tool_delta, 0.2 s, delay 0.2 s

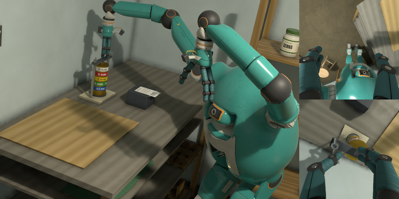R -110 747 2292, 1 100 0, 11 -1 -99, 38, tips 0 -26 145, 12 29 147, -12 29 147. L 243 570 1507, 0 100 0, -54 0 84, 126, tips 0 75 145, 12 -74 147, -12 -74 147. Base. Camera 1774, 6 39 92, 99 -15 0

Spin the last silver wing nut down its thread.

R527479501500500491504t500495501i500501500m500500500 L500500500 B500500500
